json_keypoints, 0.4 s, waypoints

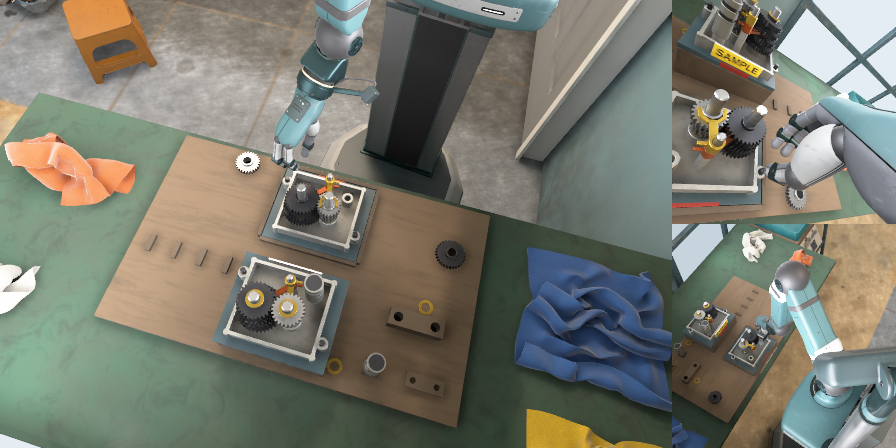R 464 -137 145, 4 1 -100, 92 -38 3, 19, tips 15 30 124, 24 64 126, 7 64 125. Base. Camera 864 81 858, -38 -13 -92, -38 93 3
{"arm": {"points": [459.9, -138.1, 265.0, 446.4, -129.8, 144.5, 482.0, -144.5, 145.7], "thumb": [14.8, 30.2, 124.3], "index": [24.4, 63.7, 125.9], "middle": [6.7, 63.9, 125.2]}, "base": [0.0, 0.0, 0.000]}

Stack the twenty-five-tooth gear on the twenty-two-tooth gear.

{"arm": {"points": [453.6, -262.7, 225.8, 438.7, -251.5, 105.7, 470.1, -274.1, 105.9], "thumb": [15.0, 30.8, 124.6], "index": [24.3, 63.0, 125.7], "middle": [6.6, 63.3, 125.2]}}
